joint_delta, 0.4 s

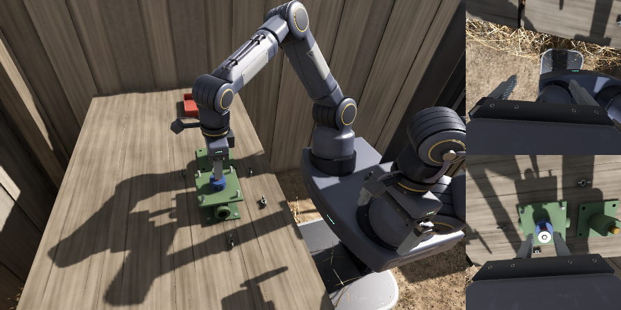R joints -15 36 15 79 -27 77 42, 497 -67 135, 0 0 -100, -9 -100 0, 40. L joints -32 -23 -6 127 -21 85 30, 220 221 173, 0 0 -100, 0 -100 0, 110. Torso joints 403. Base. Camera 607 440 641, -22 -72 -66, -96 29 0

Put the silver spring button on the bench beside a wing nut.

R501500498508497489502472 B500500500
